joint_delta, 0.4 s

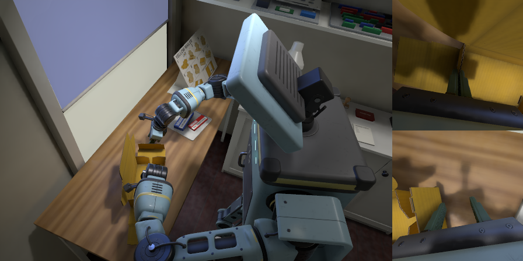R joints 61 45 -70 100 47 -74 43, 504 -240 52, 37 2 -93, 18 -98 5, 55. L joints 84 20 -103 97 61 -75 95, 445 67 42, 24 6 -97, 20 -98 -1, 2. Torso joints 519. Base. Camera 256 494 987, 3 -67 -74, -99 -14 8

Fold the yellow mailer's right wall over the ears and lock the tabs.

R499492513591420492576505 L500500504498512504484498 B500500500
